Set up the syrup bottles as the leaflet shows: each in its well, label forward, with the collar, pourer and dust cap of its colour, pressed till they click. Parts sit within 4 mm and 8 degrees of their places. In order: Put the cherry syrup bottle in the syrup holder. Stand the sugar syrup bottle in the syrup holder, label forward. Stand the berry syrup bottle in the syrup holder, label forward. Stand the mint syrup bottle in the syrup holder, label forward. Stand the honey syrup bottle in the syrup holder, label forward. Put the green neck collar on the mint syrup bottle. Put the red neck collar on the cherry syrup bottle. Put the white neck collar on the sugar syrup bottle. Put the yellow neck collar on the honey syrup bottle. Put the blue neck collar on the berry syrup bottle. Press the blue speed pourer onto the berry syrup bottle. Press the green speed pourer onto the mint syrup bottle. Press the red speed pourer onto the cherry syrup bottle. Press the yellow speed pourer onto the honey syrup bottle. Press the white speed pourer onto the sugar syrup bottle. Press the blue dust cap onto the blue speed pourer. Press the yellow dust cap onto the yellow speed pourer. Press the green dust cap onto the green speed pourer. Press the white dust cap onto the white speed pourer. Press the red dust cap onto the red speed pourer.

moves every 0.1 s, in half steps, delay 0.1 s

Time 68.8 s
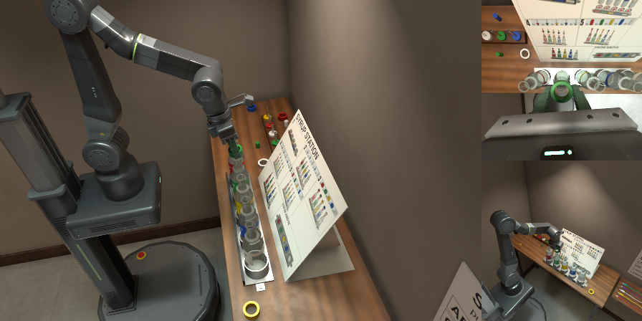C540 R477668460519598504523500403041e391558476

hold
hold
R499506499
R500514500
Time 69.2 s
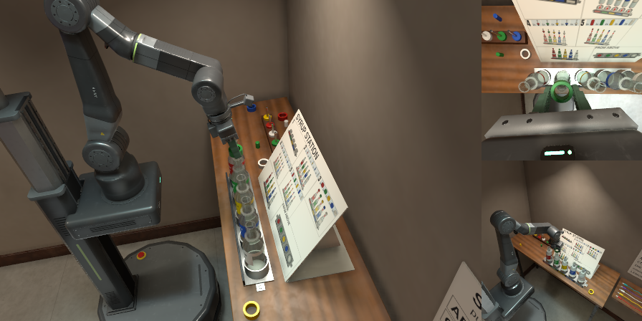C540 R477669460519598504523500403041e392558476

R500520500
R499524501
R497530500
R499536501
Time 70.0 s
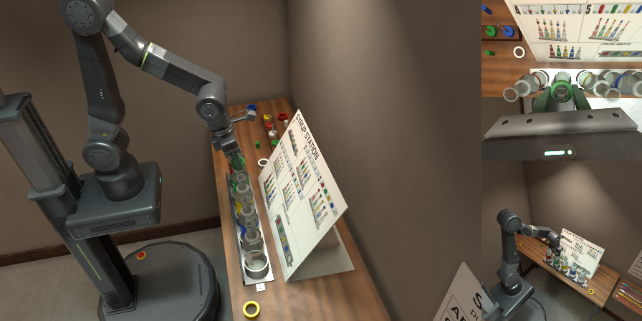C540 R477682460519598504523500403041e401560476

R499508501
hold
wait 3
R499500499500500500519
hold
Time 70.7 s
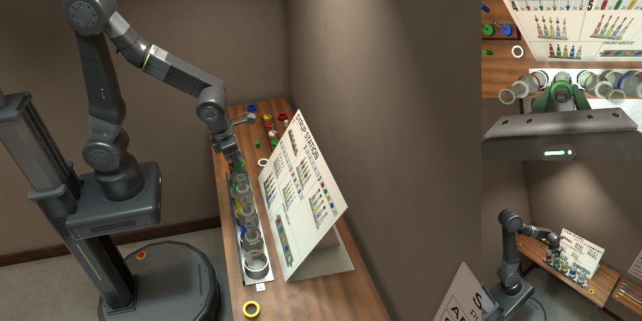C540 R477683460519598504523500403041e402560476

hold
R499500501
hold
hold
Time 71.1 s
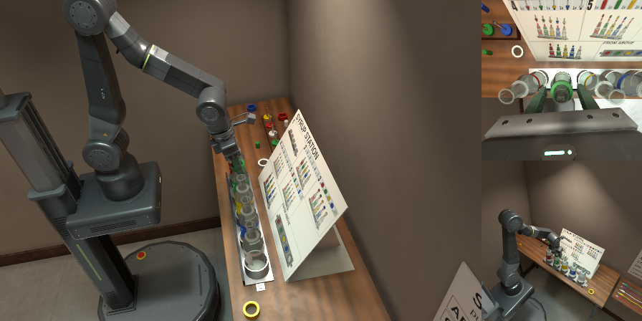C540 R477683460519598504523500403060e402560476

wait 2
R500468500
R500436503500500500504
R503414519500498500500
R511416539500496503500
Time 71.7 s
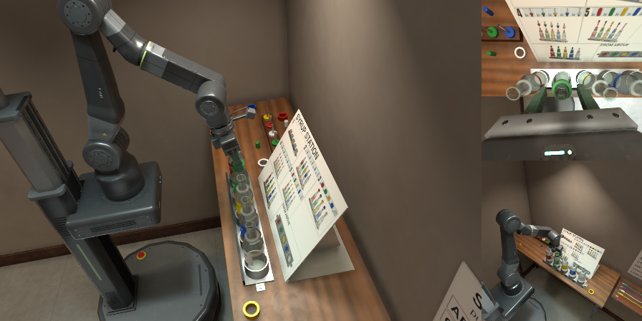C540 R477674460519598504523500403060e394559476

R524444568500492503500
R533480592500490503500
R537506602498490504500
R535520603498490504500
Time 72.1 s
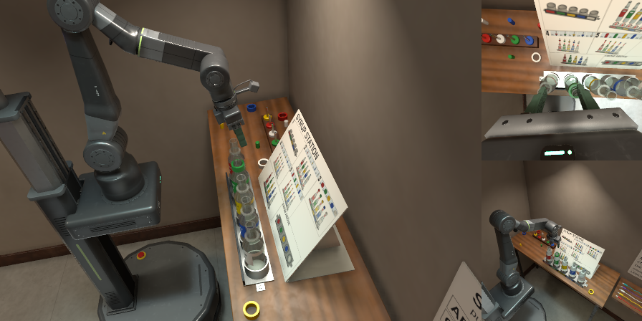C540 R484665479516599504529499404064e395559480

R535528603500488503500
R537530602500488503500
R536530601501488504500
R534530602500486506500
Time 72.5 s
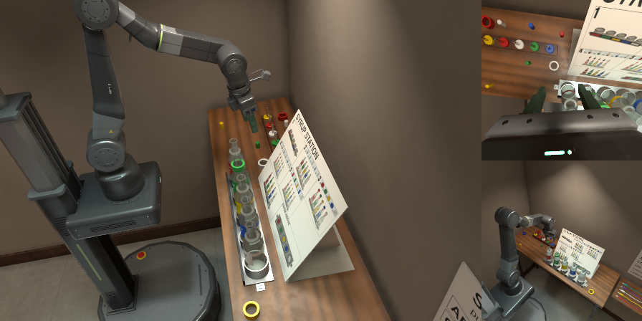C540 R491670498513599504536499407064e407563488

R534530602498486504500
R536532601498486504500
R534530599500486503500
R534530599500484503500
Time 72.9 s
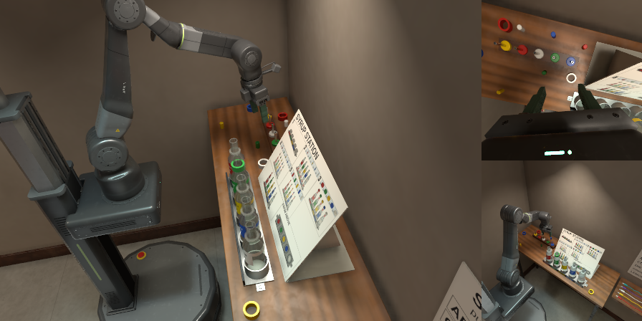C540 R498677520509600504546499411064e419569500

R533528600498484504500
R534528599498486504500
R534528599498488504500
R533528598498488504500
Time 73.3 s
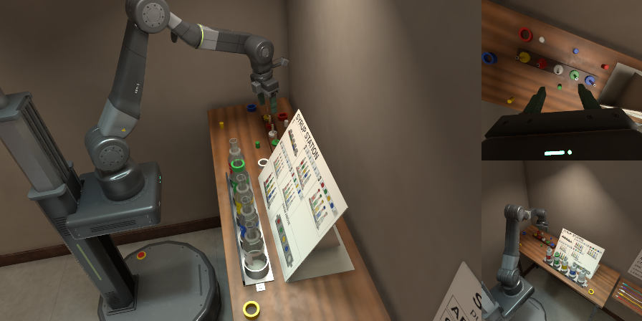C540 R506683541505600503555499417064e429580513

R534530596498486504500
R534534596500488503500
R533542592499488501500
R530554586499490501500
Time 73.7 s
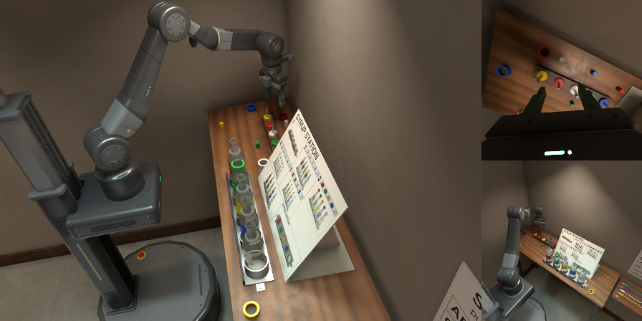C540 R515692565502600501563500423064e438594526

R524570573500490503500
R519582556500492503500
R511578533500494500500
R505564514
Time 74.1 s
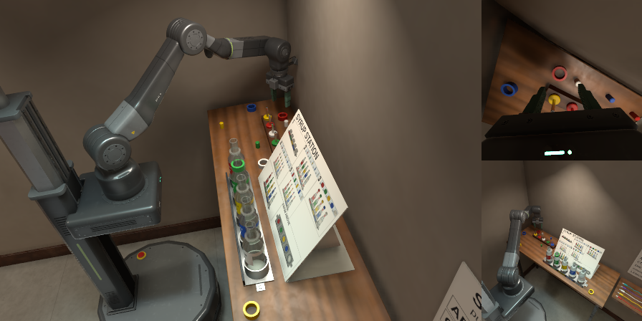C540 R519709578500600500568500427064e445611537

R501536501
R500512497500500500500
hold
hold
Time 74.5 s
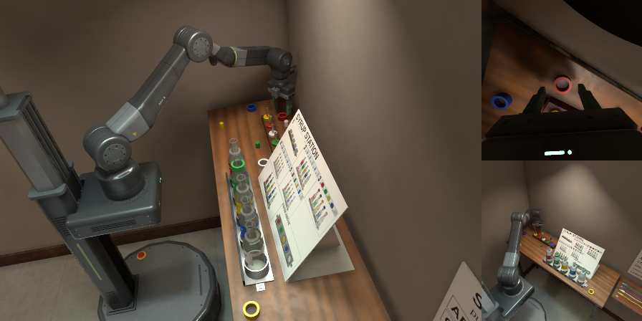C540 R520713578500600500568500427064e446614538

hold
hold
R497496497
R496496496
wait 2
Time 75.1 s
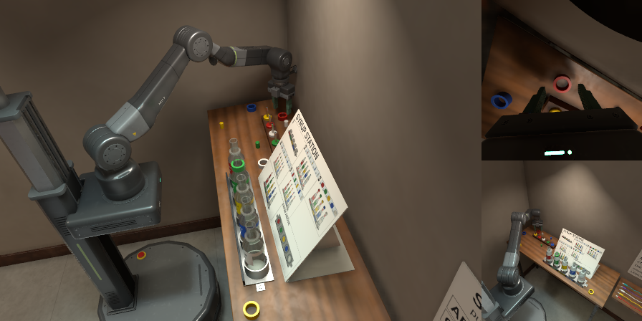C540 R519713578500600500568500427064e446613538

hold
R500518497
R501538499
R500542500
R499532499
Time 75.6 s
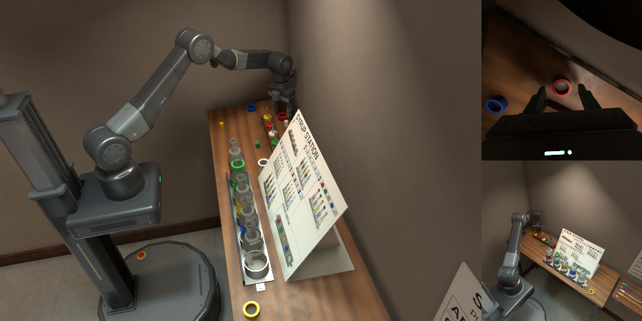C540 R520720578500600500568500427064e448617539

R497518497
hold
hold
R499496499500500500460
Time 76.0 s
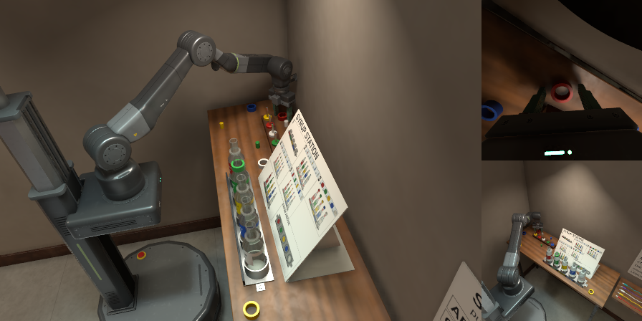C540 R520722578500600500568500427064e448618539

R499498499500500500460
R499498499500500500460
hold
hold
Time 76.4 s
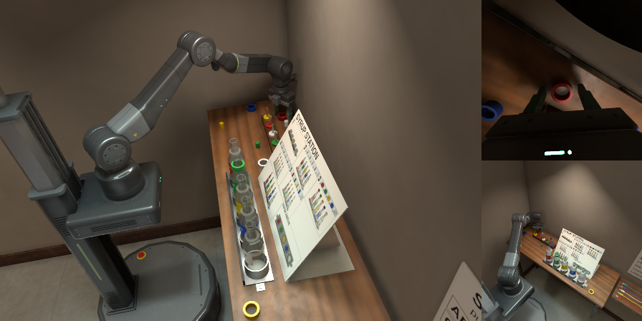C540 R520722578500600500568500427040e448618539

R497498497501500499460
hold
hold
hold
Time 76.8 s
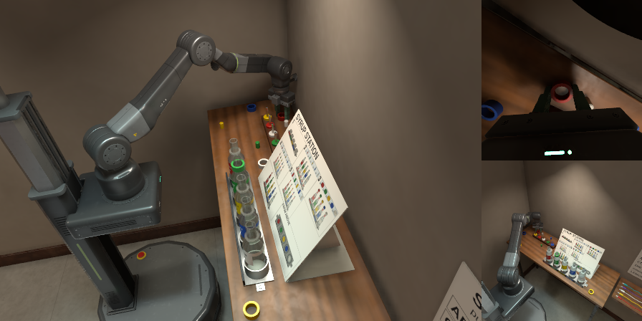C540 R519722578500600500568500427040e448618539

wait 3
R499466499
R499434496
R495406488
R490398480
R483396464
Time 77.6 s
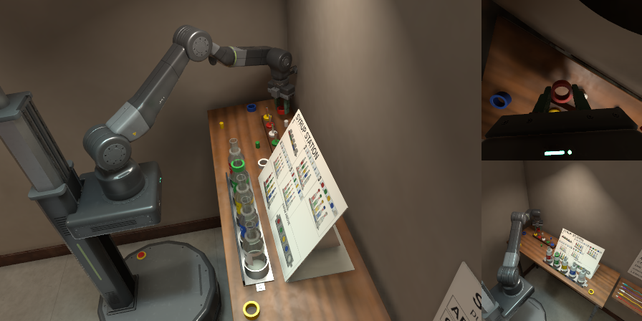C540 R519708577501600500568500427040e444608535

R472406447
R465422429
R459438418
R456454408
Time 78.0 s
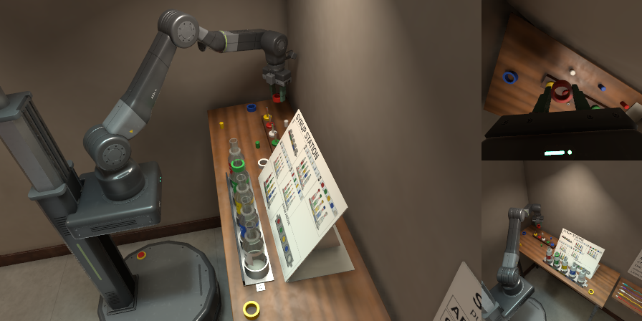C540 R512688562501600500568500427040e436591524

R454464403
R453468402
R452470400
R452472400
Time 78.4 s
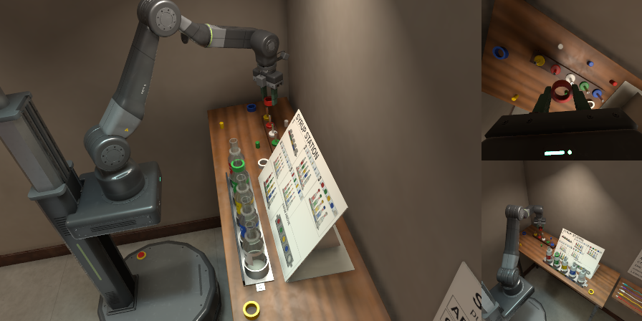C540 R502681542501600501568500427040e427577511

R450472402
R453472402
R453472402
R453472402
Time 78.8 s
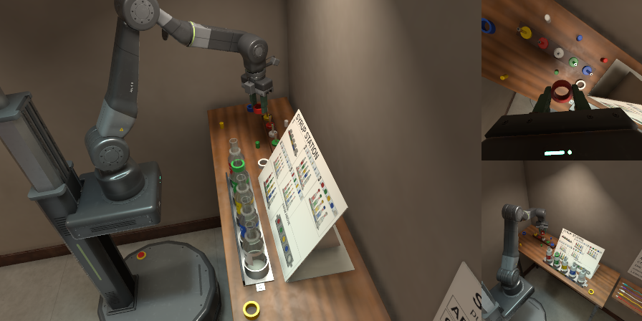C540 R494676523501600501568500427040e416568499

R452472403
R452472403
R452472400
R452474400
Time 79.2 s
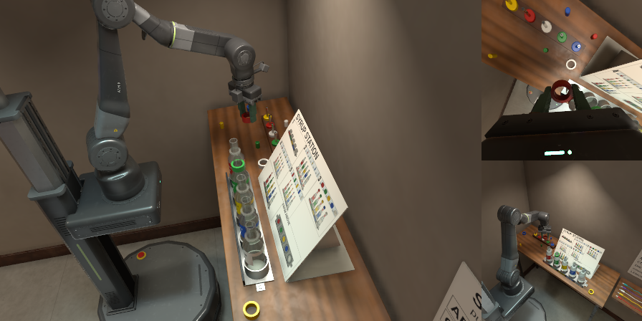C540 R482670500500600501568500427040e404562488

R453480405
R462492421
R471504439
R484506468
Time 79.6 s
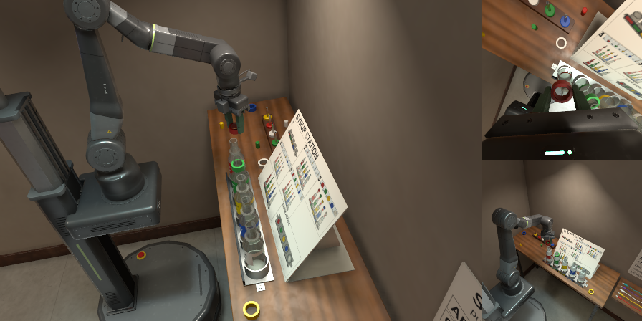C540 R475668484500600501568500427040e396559482

R493502490
hold
hold
hold
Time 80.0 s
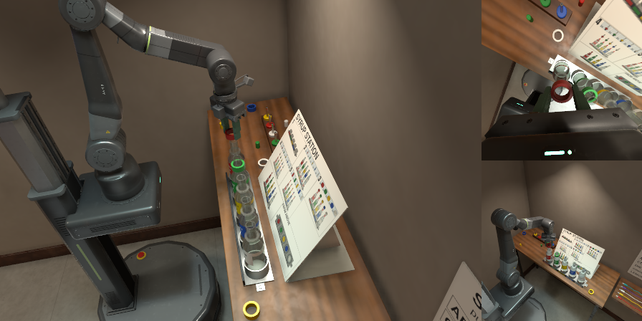C540 R473668482500600500568500427040e396559481

hold
R501500501
hold
hold
hold
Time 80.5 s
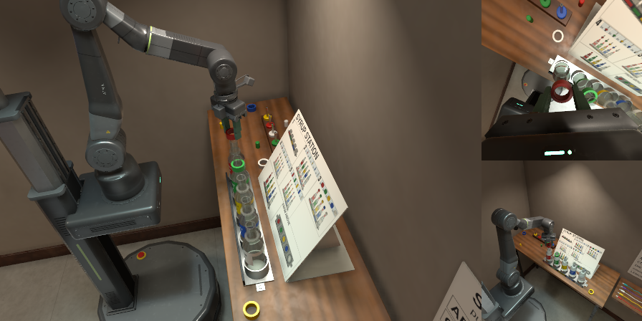C540 R474669482500600500568500427040e396559481

R499506501
R499514501
R499520501
R497524500
R497530500
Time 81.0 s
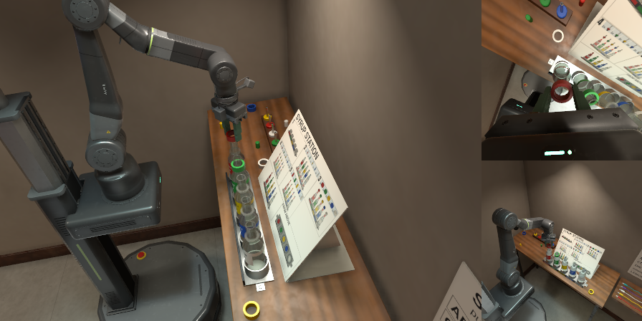C540 R474672482500600500568500427040e398560482

R499536499
R500538500
R499534499
R497528500
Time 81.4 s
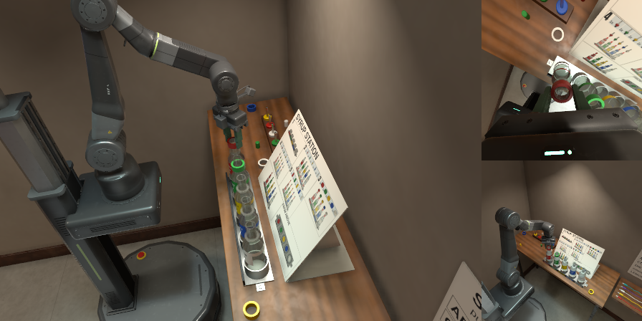C540 R474681482500600500568500427040e404561483

R499520499
hold
hold
R499502501
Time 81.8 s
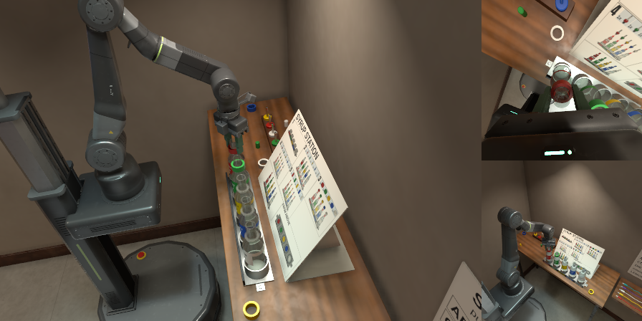C540 R474683482500600500568500427040e405562483

hold
R499502501500500500519
hold
hold
hold
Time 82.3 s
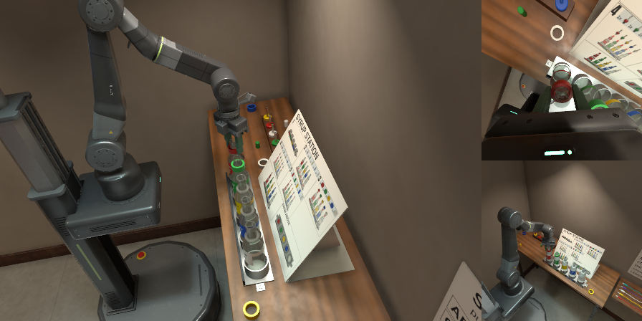C540 R474683482500600500568500427054e405562484

hold
hold
R499498499
hold
hold
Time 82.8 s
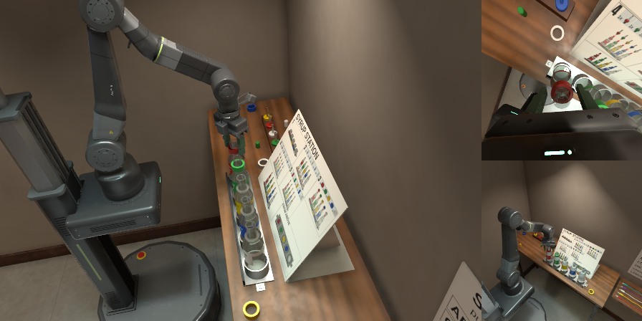C540 R474683482500600500568500427059e406562484

hold
R499472501
R500448503500500500505
R514448515500502500500
R531468531500506500500
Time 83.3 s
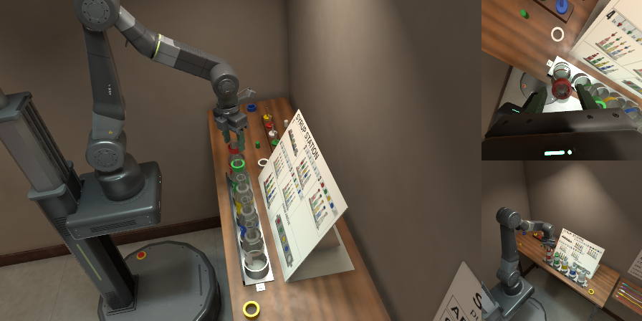C540 R475675483500600500568500426059e401560483

R548508546500510500500
R552544553500512500500
R552566553500516500500
R549570550500518500500
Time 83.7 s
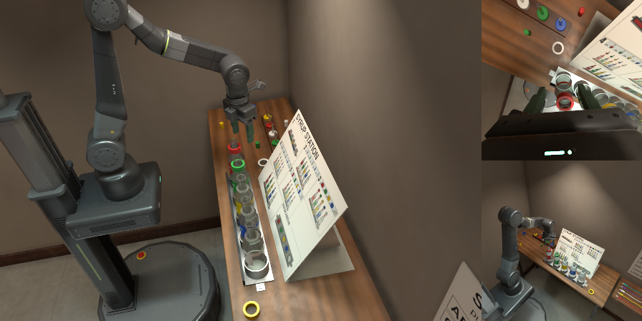C540 R486682494500600500561500421064e414565489

R543576544501516499500
R537582537501516499500
R527588527501516499500
R520590519501512499500
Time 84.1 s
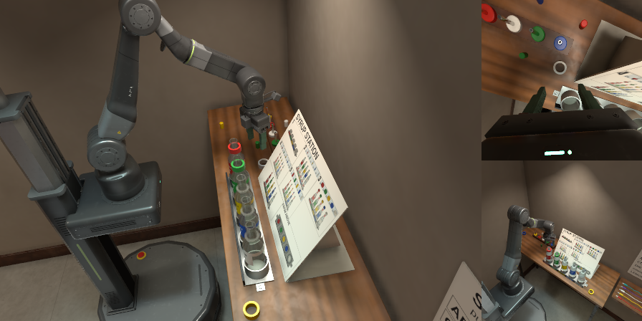C540 R494700502500600500551500414064e430575496

R511578512500508500500
R503558506
R499530501500502497500
R499510499
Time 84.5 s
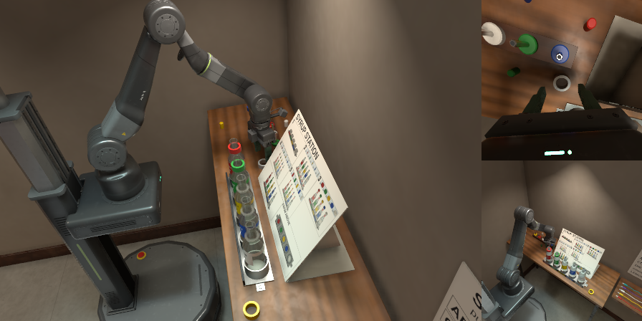C540 R496713504500600500547500412064e438582500

hold
R499498499
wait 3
R497498497
hold
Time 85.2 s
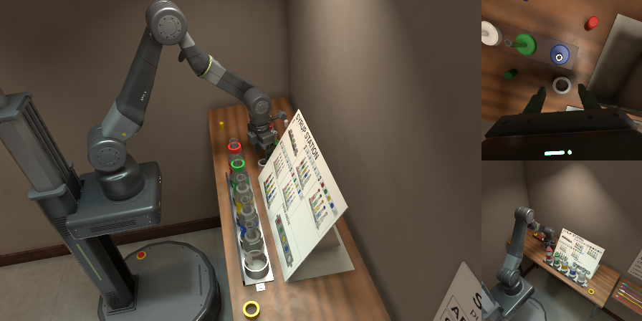C540 R496713504500600500547500412064e438581500

hold
hold
R497520500
R497538500
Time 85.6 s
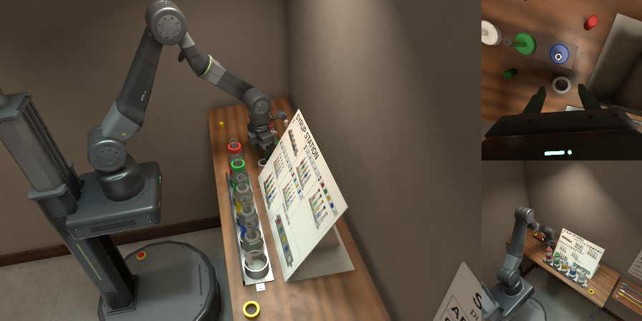C540 R495715503500600500547500412064e439582500

R499542501
R499534501
R497518500
R499506499
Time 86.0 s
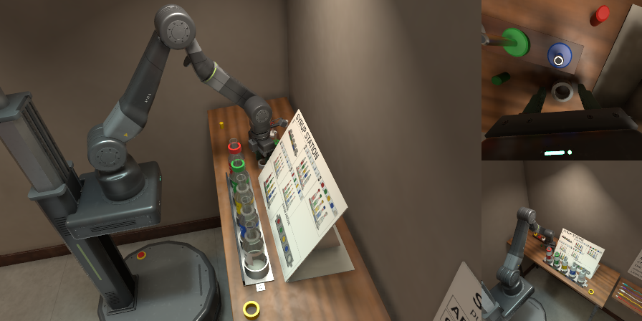C540 R495722504500600500547500412064e443586502

hold
R499498499500500500460
R499498499500500500460
R499498499500500500460
R499498499500500500460
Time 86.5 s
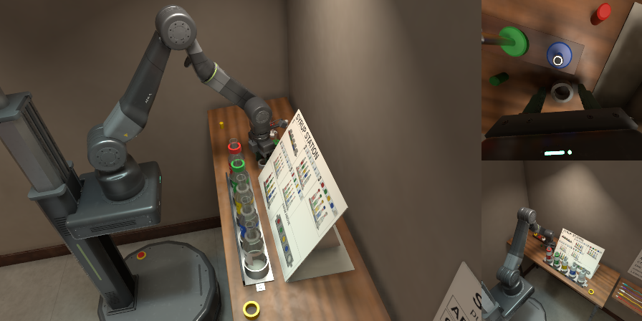C540 R495722503500600500547500412041e443586502

R497498500500500500460
hold
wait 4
R500468500
R500436500
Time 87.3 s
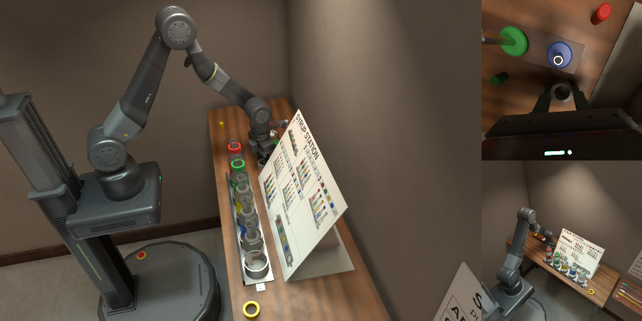C540 R496718504500600500547500412041e442585502

R497410500
R496398498501498501500
R499392499
R499392496500498500500
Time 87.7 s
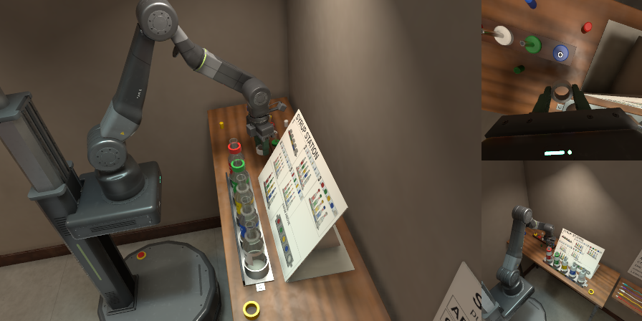C540 R495696504500600500548500412041e430575497

R498392489
R495394474500498500500
R493406454
R491420435499498501500
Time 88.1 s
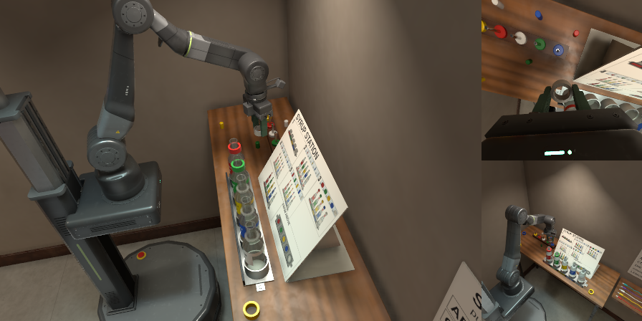C540 R495675496500600500549500413041e418567491

R492442415499498501500
R490462401500498500500
R489480393500498500500
R487488392
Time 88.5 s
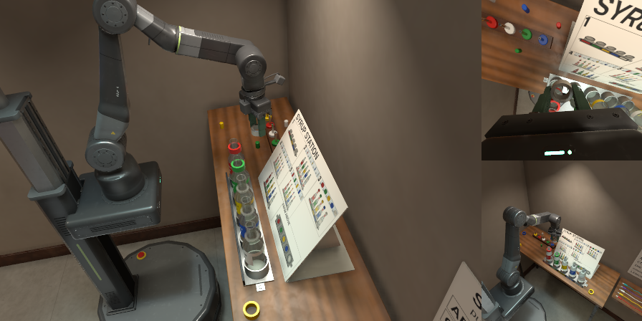C540 R493668475500600501550501414041e412564482

R487494392497498500500
R487496392497496500500
R489496393
R489494393500498500500
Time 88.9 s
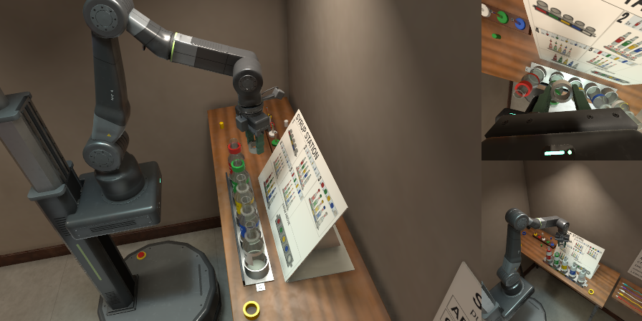C540 R491667452500600500552500415041e412564475

R487494392
R487496392497498500500
R489496393497498500500
R489494393
